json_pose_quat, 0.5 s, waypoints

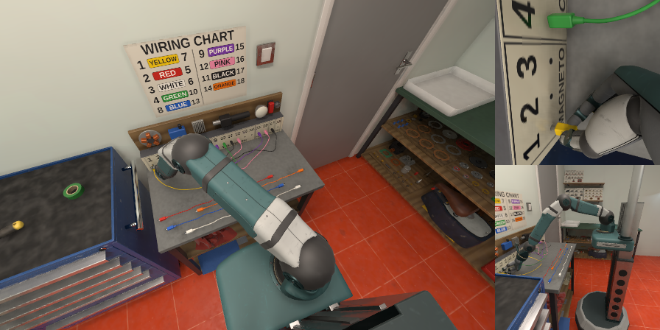R 687 397 47, 66 71 -25, 3 -36 -93, 0, tips 15 37 124, 16 58 125, 6 45 63. Base. Camera 10 150 828, 57 -19 -80, -32 -95 0
{"arm": {"position": [0.687, 0.397, 0.047], "rotation": [0.533, -0.768, 0.189, -0.300], "gripper": 0.000, "thumb": [0.015, 0.037, 0.124], "index": [0.016, 0.058, 0.125], "middle": [0.006, 0.045, 0.063]}, "base": [0.000, 0.000, 0.000]}

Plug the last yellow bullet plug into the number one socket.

{"arm": {"position": [0.697, 0.401, 0.054], "rotation": [0.534, -0.767, 0.190, -0.302], "thumb": [0.021, 0.067, 0.110], "index": [0.022, 0.028, 0.109]}}
